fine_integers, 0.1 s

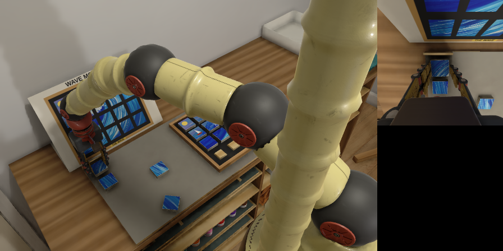R 640 449 44, 0 0 -100, 36 -93 0, 50. Base. Camera -160 341 940, 68 -20 -70, -33 -94 -5
64043,44866,4443,-30854,-5782,-18,5041,0,0,0

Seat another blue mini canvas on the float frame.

63951,44244,6941,-30948,-5311,0,4556,6,-12,1
